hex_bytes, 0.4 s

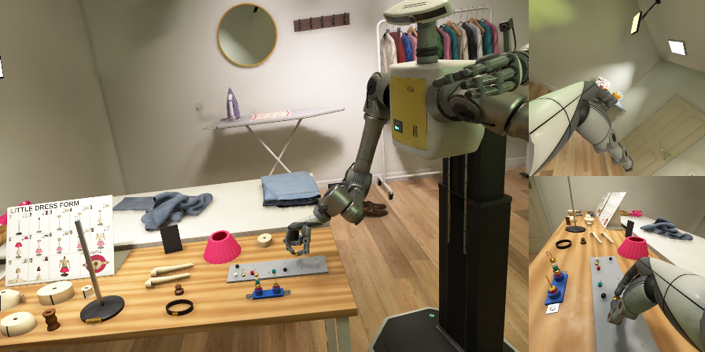R 19 680 1250, -28 89 -36, -83 -4 55, 2, tips 17 37 122, 19 63 124, 7 48 74, -11 44 66. L 326 101 762, -99 11 -1, 0 9 100, 104, tips 9 10 133, 25 -112 135, 6 -113 135, -11 -113 131. Base. Camera 1481, -4 30 95, 99 13 0

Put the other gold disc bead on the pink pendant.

BFD7C08C7800800800FFF8008008008008008008008008008008008007FD7FA803800800800000800800800800800800800800800800800800800800800
